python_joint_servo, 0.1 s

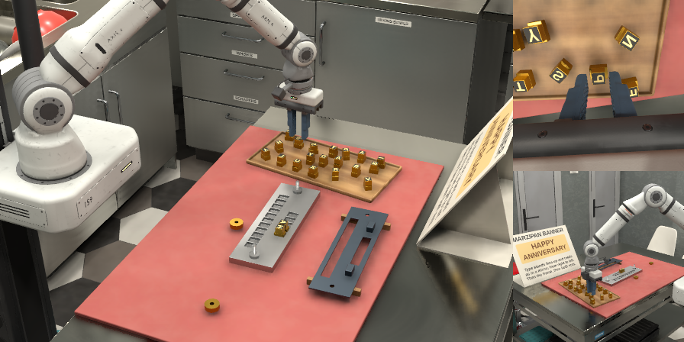R joints -48 47 90 -1 43 -35, 463 445 932, 1 0 -100, -99 10 -1, 23. Torso joints 587. Base. Camera 1153 -1273 1982, -36 77 -53, 91 41 -2
arm.servo_j([-0.838, 0.828, 1.563, -0.013, 0.750, -0.619])
arm.gripper.move(0.023)
torso.move(0.587)
base.move(0.000, 0.000, 0.000)

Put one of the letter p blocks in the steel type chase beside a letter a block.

arm.servo_j([-0.839, 0.847, 1.565, -0.013, 0.729, -0.618])
